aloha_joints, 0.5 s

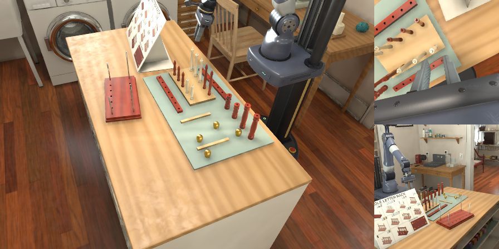R joints 15 18 103 0 44 -1, 455 -107 205, 23 -6 -97, -25 -97 0, 27. Torso joints 575. Base. Camera 1035 1011 891, -31 -63 -71, -91 41 4
[0.265, 0.322, 1.806, -0.002, 0.775, -0.012, 0.24, 0.575, 0.000, 0.000, 0.000]

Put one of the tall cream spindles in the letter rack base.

[0.239, 0.370, 1.816, -0.012, 0.718, 0.021, 0.24, 0.575, 0.000, 0.000, 0.000]
